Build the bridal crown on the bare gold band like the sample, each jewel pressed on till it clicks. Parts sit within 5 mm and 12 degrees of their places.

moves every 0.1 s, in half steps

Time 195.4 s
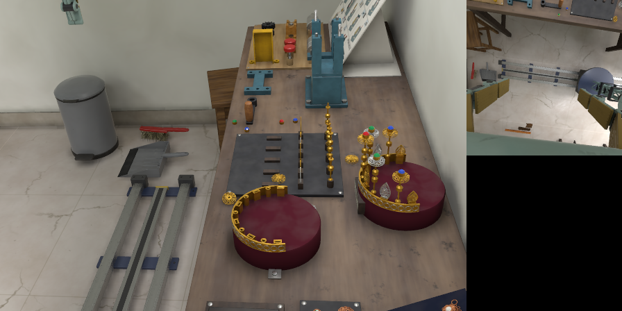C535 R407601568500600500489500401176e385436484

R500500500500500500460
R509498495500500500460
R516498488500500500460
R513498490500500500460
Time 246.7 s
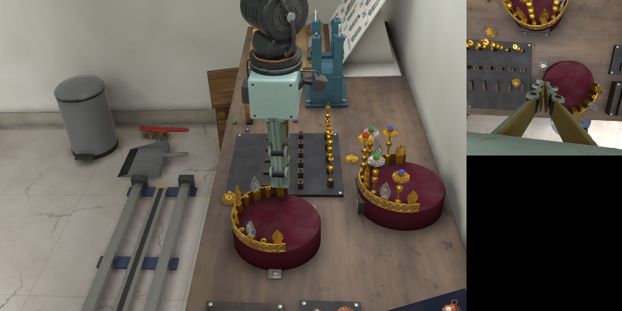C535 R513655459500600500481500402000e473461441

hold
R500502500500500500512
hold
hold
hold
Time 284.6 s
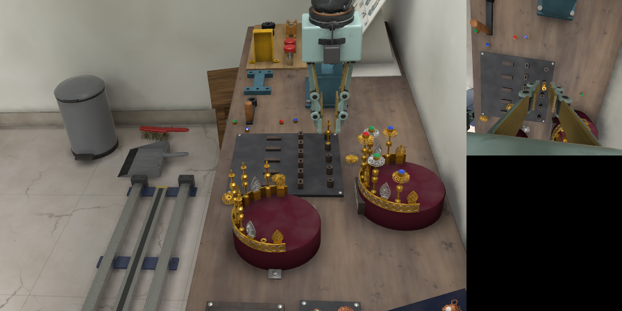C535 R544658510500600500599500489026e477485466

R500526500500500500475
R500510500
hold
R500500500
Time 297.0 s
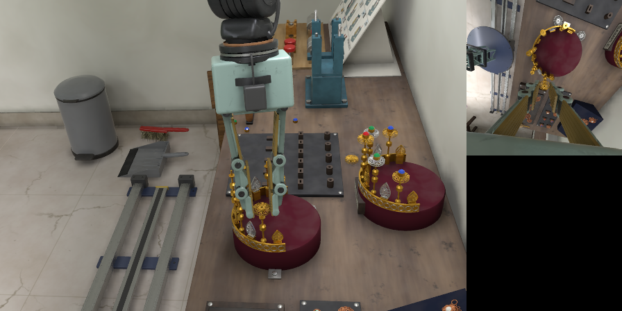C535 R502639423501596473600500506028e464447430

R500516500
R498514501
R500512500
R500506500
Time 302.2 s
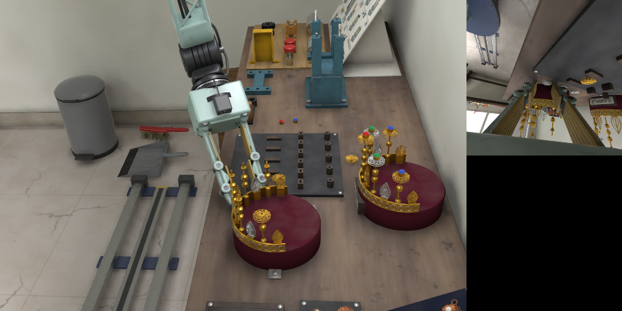C535 R495671467525560424595500531042e454507505

hold
hold
hold
hold
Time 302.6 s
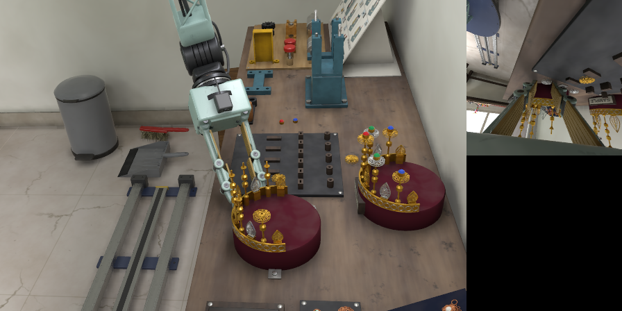C535 R495670468524560424595500531042e453506505

R502496499511500503500
R502494499520498507500
R502488499530498513500
R501488502538498515500
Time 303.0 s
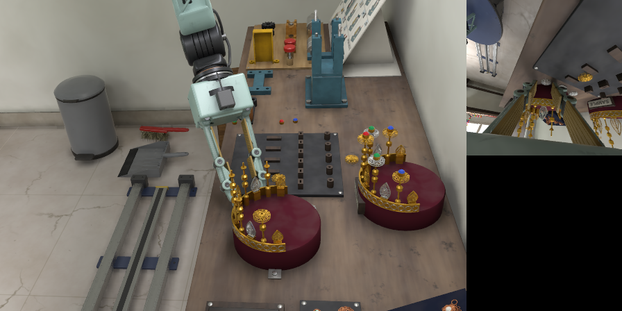C535 R495669468522572435595501532042e455497499

R503484498543496519500
R501484497546496520500
R503488496548496519500
R503490496548498519500
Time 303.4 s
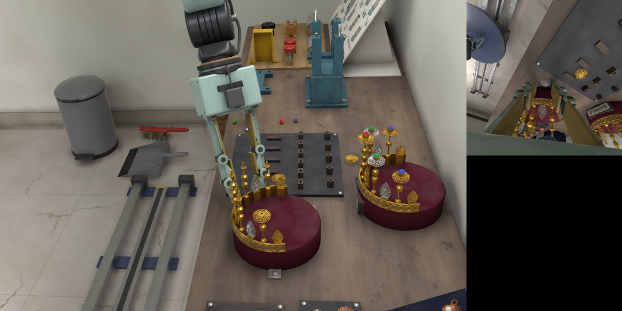C535 R496666467513591461593502536042e459478481

R504492495545498518500
R505494493539496517500
R505496493533496514500
R503498494528498509500
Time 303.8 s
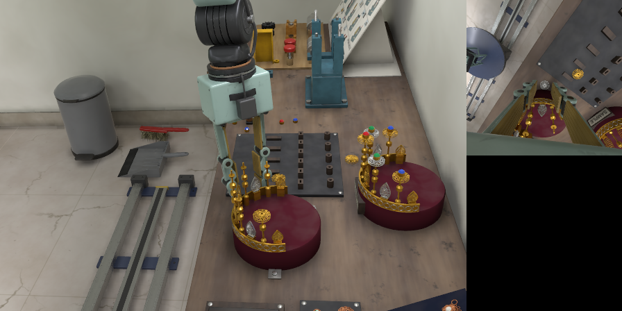C535 R497665466505599486592501539042e466468462

R503500494524500510500
R501500493518500508500
R504502495515498506500
R503502496511498503500
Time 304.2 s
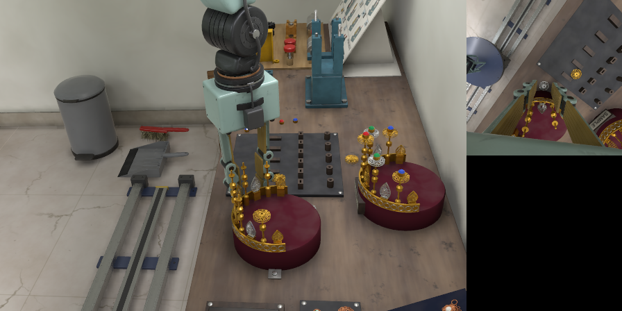C535 R497665465501600498591500541042e471466453

hold
hold
hold
hold
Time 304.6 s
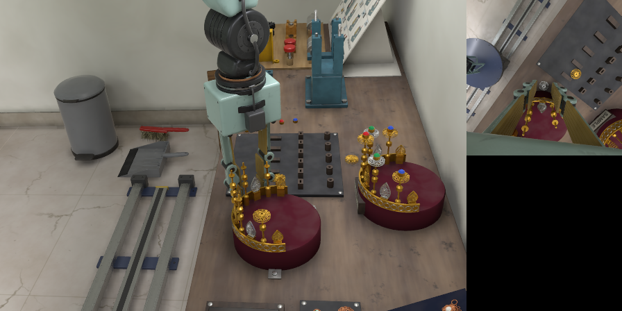C535 R497665465500600500591500541042e472466451

R500512500501500502500
R500524500
R500530500
R498524501
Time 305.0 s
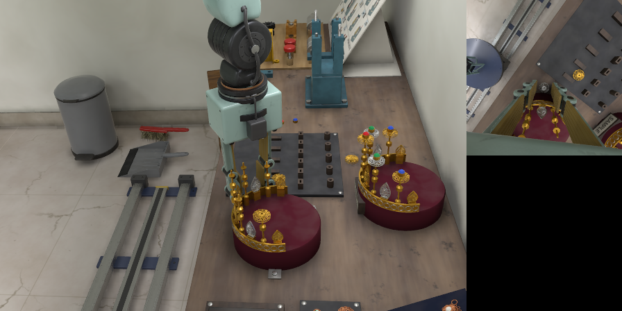C535 R497670465499600500591501541042e474470452

R500518500
R500514500
R500508500
hold
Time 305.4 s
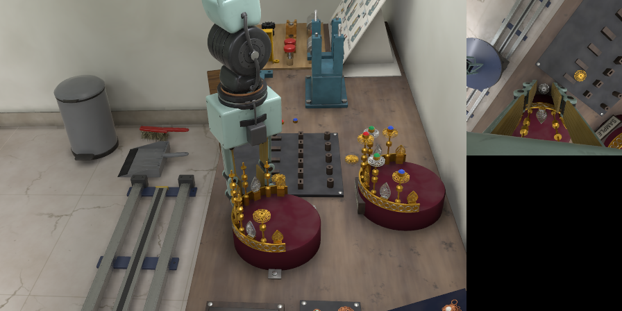C535 R497672465500600500591500541042e476472453

hold
R500502500500500500490
R500502500500500500490
R500502500500500500490
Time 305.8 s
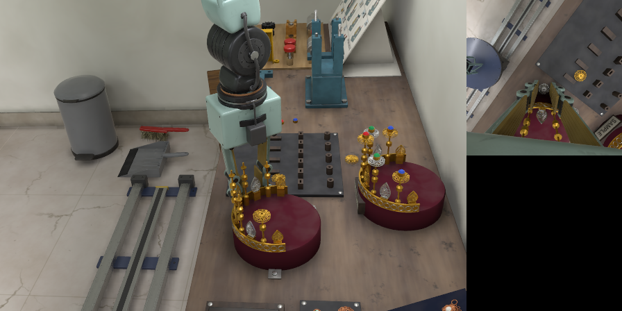C535 R497672465500600500591500541032e476472453

R500502500500500500490
R500502500500500500490
R500502500500500500490
R500500500500500500490
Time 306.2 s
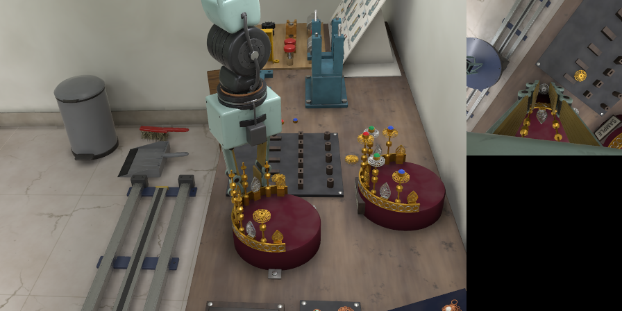C535 R497672465500600500591500541028e476472453

R501486502500500500490
R497468504
R491442512
R488420520
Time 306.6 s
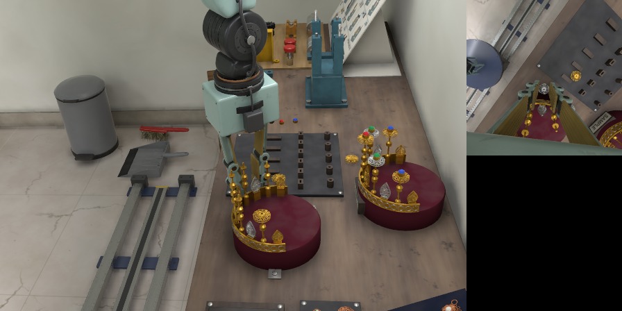C535 R496663467501600500591499541028e471466452

R485404518
R483398510
R484398495
R485398478
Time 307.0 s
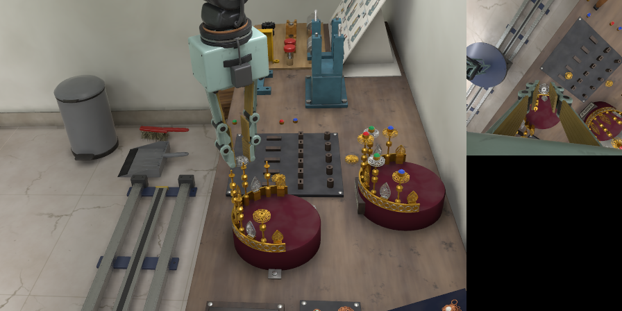C535 R493641468501600500591499541028e457449446

R490410453
R493426431
R498448411
R499468400
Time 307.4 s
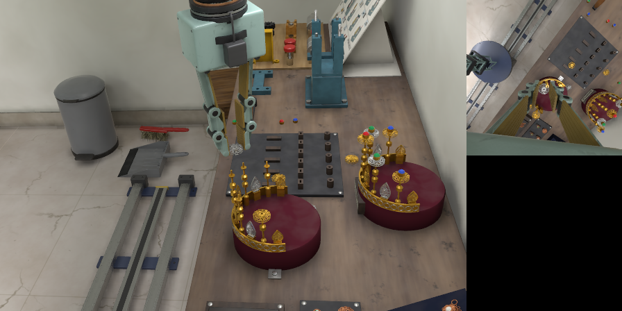C535 R491627452501600501591499541028e448435432

R501494401
R502512407
R504526426
R503530448
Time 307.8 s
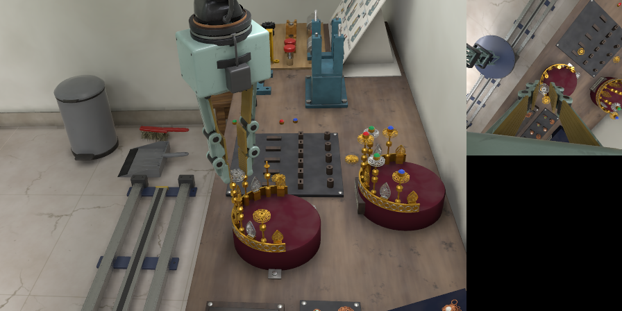C535 R492629435500600502591499541028e451434420

R502528471
R501522486
R500512496
hold
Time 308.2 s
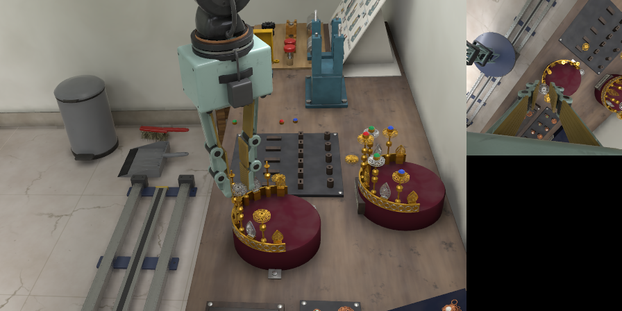C535 R492633432500600500591500541028e455437419

hold
R500508500
R500514500
R500518500
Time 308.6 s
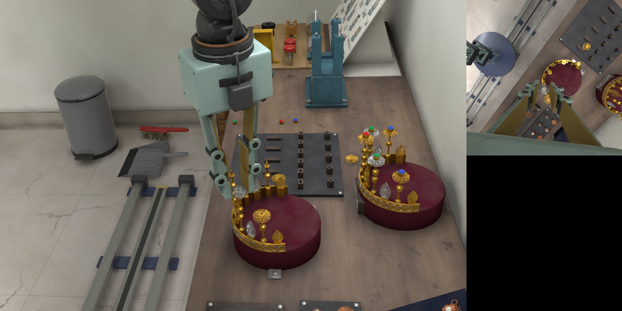C535 R492635432500600500591500541028e457438420

R500516500
R500514500
R500512500
hold
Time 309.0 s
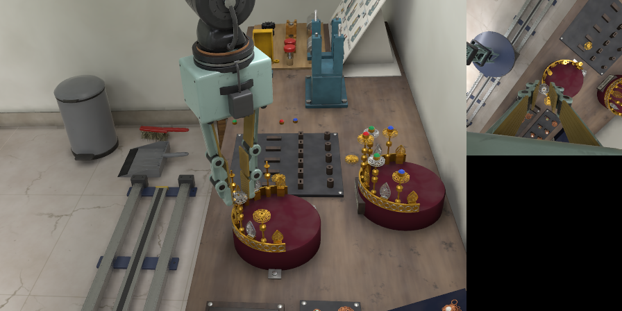C535 R492638432500600500591500541028e459440421

hold
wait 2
R500502500500500500514
hold
hold
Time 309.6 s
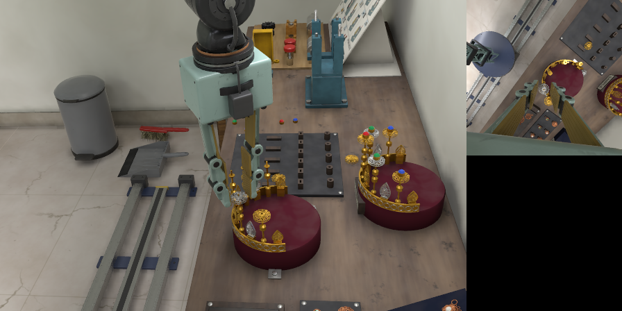C535 R492638432500600500591500541042e459441421

hold
hold
hold
R500490500
R500476500
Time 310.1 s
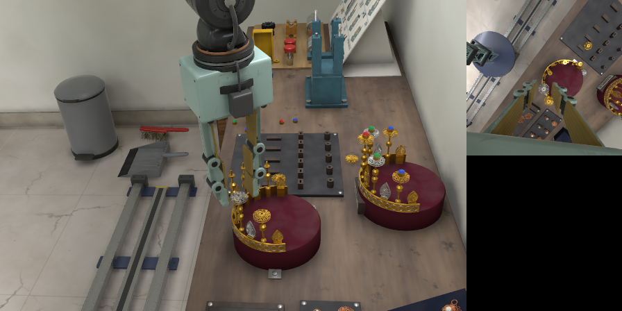C535 R492637432500600500591500541043e459440421

R502458508500502500500
R509442525497506499500
R520446551493510499500
R534470580489514501500
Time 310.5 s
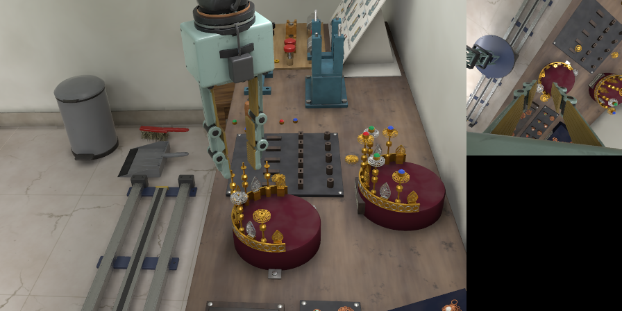C535 R495626440501600497594500535043e450434422

R542502598485518502500
R542526603484522500500
R540542599482524496500
R539554593484524495500
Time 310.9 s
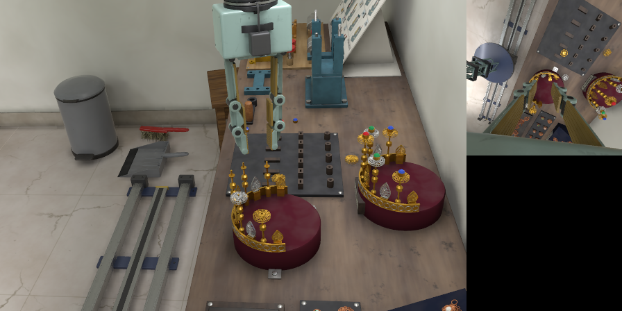C535 R504632461499599484598505519043e454444441

R537564590485522494500
R534572584484522493500
R531580575486520492500
R525584564489516492500
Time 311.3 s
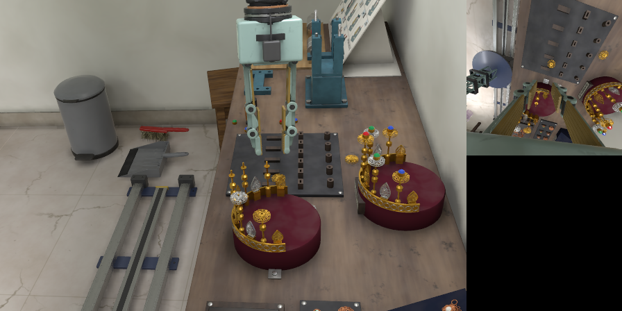C535 R511647478498596472600503502043e462463462

R519580546493512492500
R513572532
R506556515502502495500
R503536505
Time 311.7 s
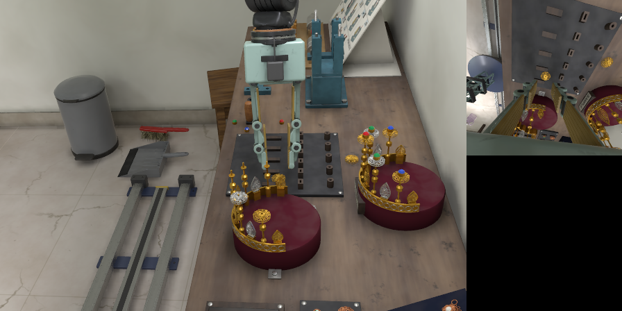C535 R513660484498595468600501497042e467478472

R502520503
R500508500
hold
hold
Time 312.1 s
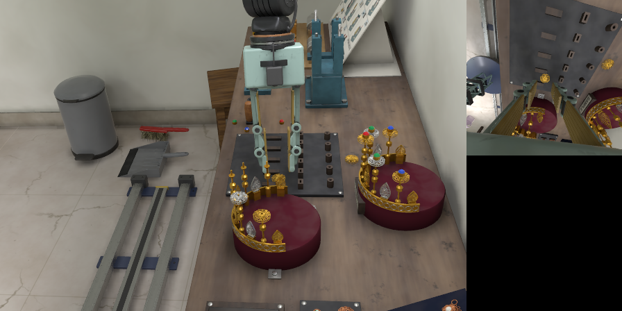C535 R513662484499595469600500498043e467479473

R499512498500500500500
R499526498
R500530500
R500524500
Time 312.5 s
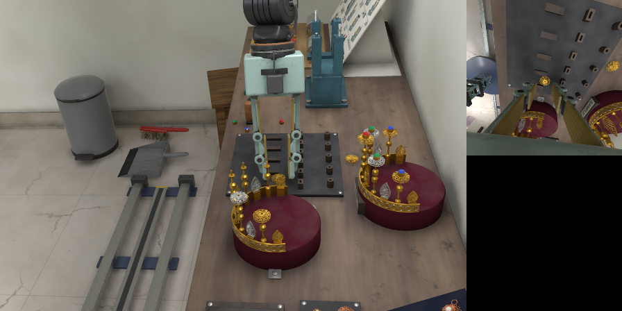C535 R513667484499595469600500498043e469483474

R500518500
R500514500500500500460
R500508500500500500460
R500504500502500499460
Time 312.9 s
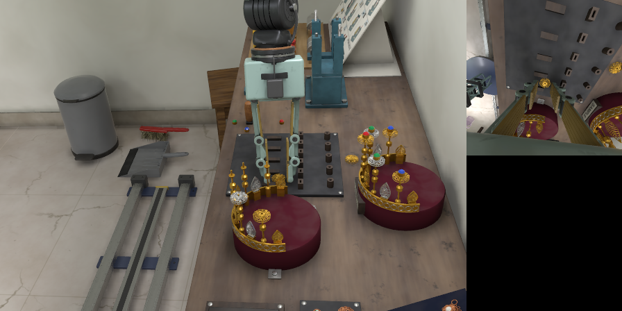C535 R513669484499595469600500498031e470485475

R500504500502500499463
hold
hold
R502498499
R502484499
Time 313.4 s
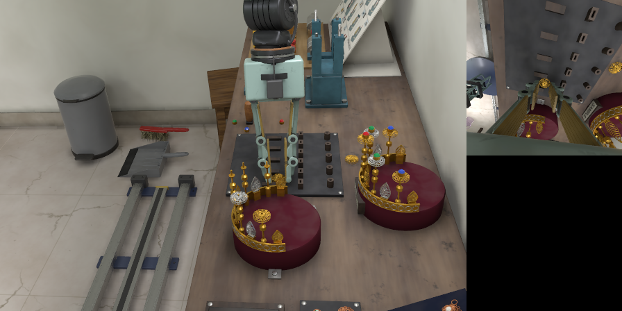C535 R513669484499595469600500498029e470484475

R499462498500502500500
R496430489500510500500
R493404476500522500500
R488394459501534502500
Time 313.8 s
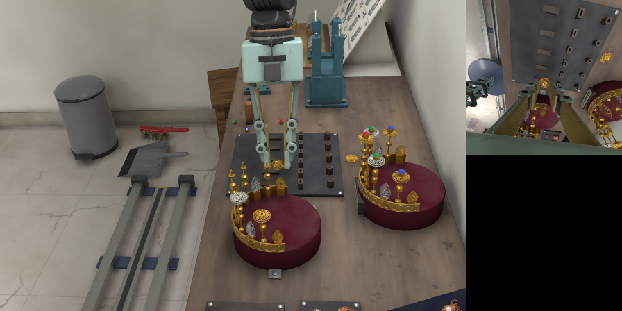C535 R512656481498595470599499490029e466473469

R485400444499540503500
R481414430498540505500
R480428424496536505500
R479456427496526505500
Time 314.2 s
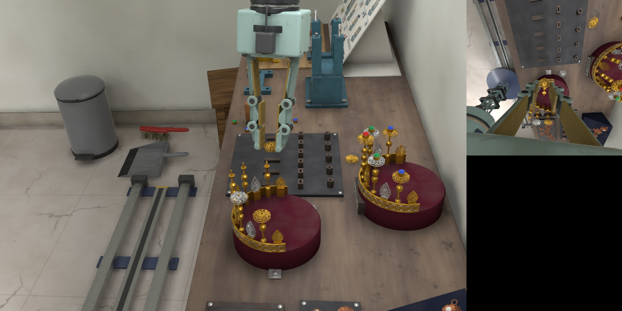C535 R509637468490596473593499463028e462458454

R482484439496518505500
R490506462
R496516481
R498514497
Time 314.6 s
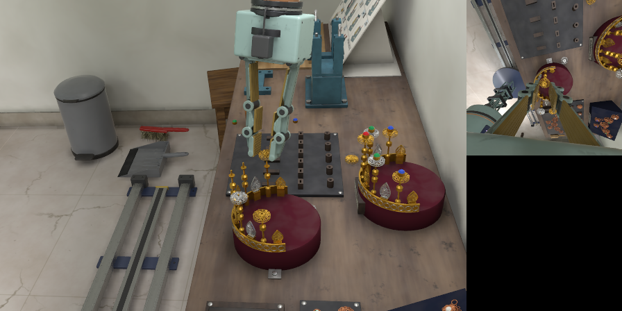C535 R506636459486595473590501456028e463456449

hold
hold
hold
R500506500
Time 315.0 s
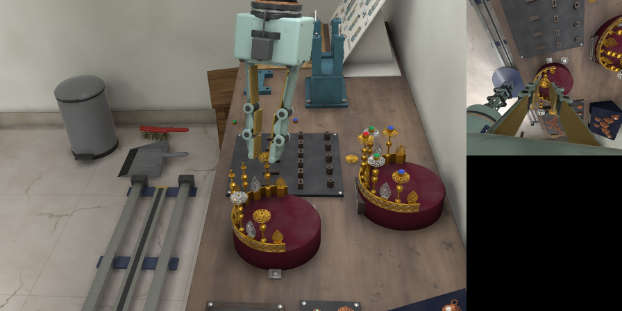C535 R506637459486595472590500456028e463456450

R500514500
R502518499
R500516500
R500514500
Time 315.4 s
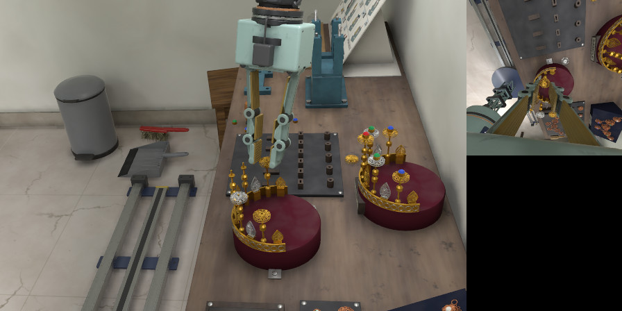C535 R506640459486595472590500456028e465459450

R500512500
hold
R500502500
hold
hold
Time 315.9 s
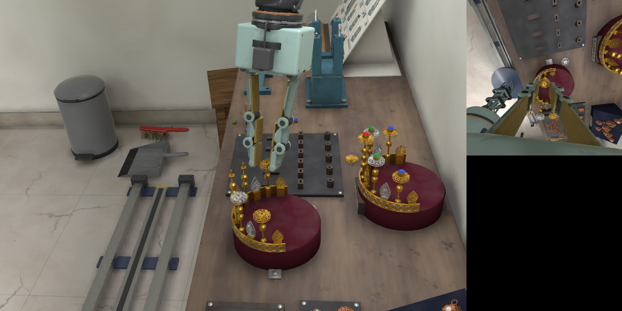C535 R506641459486595472590500456028e466459451

R500502500500502500514
hold
hold
hold
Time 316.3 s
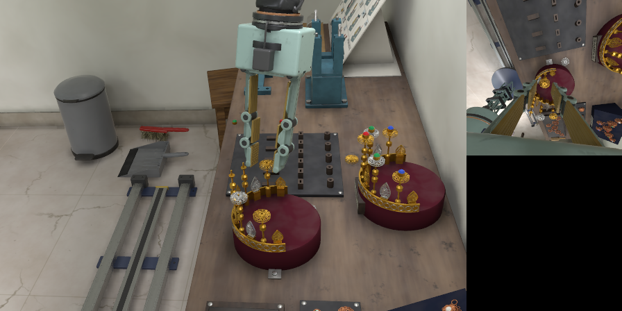C535 R506641459486595473589500455042e466460451

R500492500
R500480500
R514472504502500499500
R537470509505500497500
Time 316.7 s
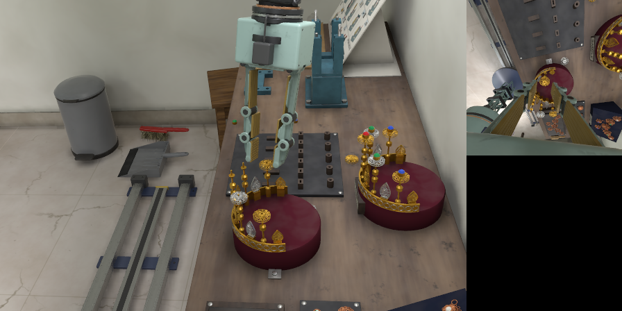C535 R507638459487595473589500455042e464457450

R563484515510500494500
R582510518517500493500
R580546515520500491500
R565576509523500487500
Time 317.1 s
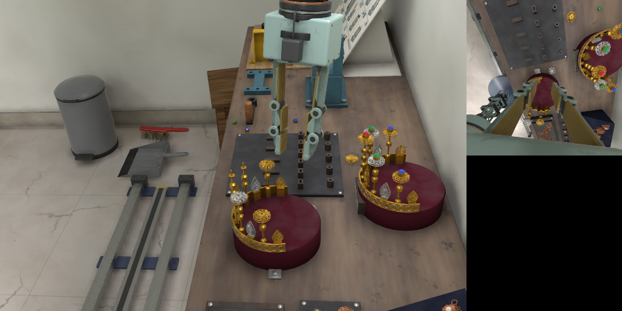C535 R522640463490598483589501455042e470460445

R542588501524500486500
R523588496522500485500
R509578492518500487500
R499564494513500490500
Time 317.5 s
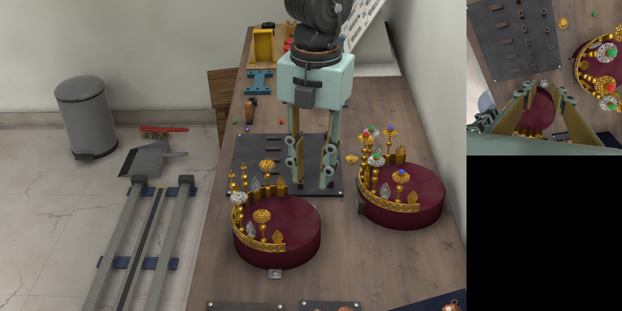C535 R528658463497600496589501455042e479469442

R499546494508500493500
R495530496
R496516497
hold
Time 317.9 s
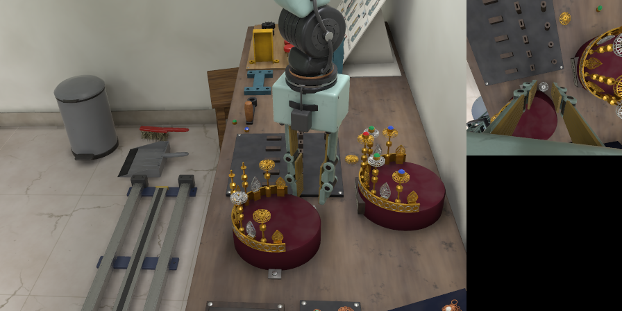C535 R528665461500600500589500455042e482473441

hold
hold
R499512498500508500500
R498524497500516500500
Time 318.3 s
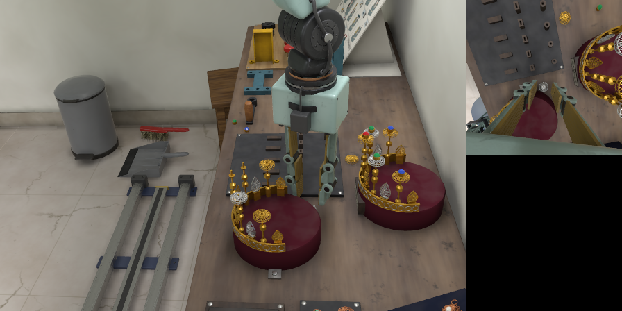C535 R528666461500600500588500453042e483474441

R498530497500514500500
R499526498
R500520500
R500514500
